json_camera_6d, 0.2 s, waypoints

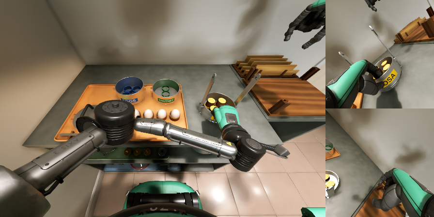R 446 -226 359, 0 62 79, -26 -76 60, 29, tips 15 16 124, 15 77 125, 6 43 74, -10 40 66, -22 39 59. L 244 40 463, 8 16 98, -16 98 -15, 2, tips 15 -40 124, 24 -56 126, 7 -56 126, -10 -43 56, -22 -42 51. Base. Head 0 42. Camera 1243, 0 -62 -79
{"right": {"position": [0.446, -0.226, 0.359], "rotation": [-0.965, 0.207, -0.160, -0.262, -0.759, 0.596], "gripper": 0.029, "thumb": [0.015, 0.016, 0.124], "index": [0.015, 0.077, 0.125], "middle": [0.006, 0.043, 0.074], "ring": [-0.010, 0.040, 0.066], "little": [-0.022, 0.039, 0.059]}, "left": {"position": [0.244, 0.040, 0.463], "rotation": [0.984, 0.145, -0.106, -0.160, 0.976, -0.145], "gripper": 0.002, "thumb": [0.015, -0.040, 0.124], "index": [0.024, -0.056, 0.126], "middle": [0.007, -0.056, 0.126], "ring": [-0.010, -0.043, 0.056], "little": [-0.022, -0.042, 0.051]}, "base": [0.000, 0.000, 0.000], "head": [-0.001, 0.732]}

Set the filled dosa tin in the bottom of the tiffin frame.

{"right": {"position": [0.446, -0.226, 0.359], "rotation": [-0.965, 0.207, -0.160, -0.262, -0.759, 0.596], "gripper": 0.029, "thumb": [0.015, 0.016, 0.124], "index": [0.015, 0.077, 0.125], "middle": [0.006, 0.043, 0.075], "ring": [-0.010, 0.040, 0.066], "little": [-0.021, 0.039, 0.059]}, "left": {"position": [0.244, 0.040, 0.463], "rotation": [0.984, 0.146, -0.106, -0.160, 0.977, -0.141], "gripper": 0.003, "thumb": [0.015, -0.038, 0.123], "index": [0.024, -0.057, 0.125], "middle": [0.006, -0.058, 0.125], "ring": [-0.010, -0.043, 0.055], "little": [-0.022, -0.042, 0.051]}, "base": [0.000, 0.000, 0.000], "head": [-0.002, 0.731]}
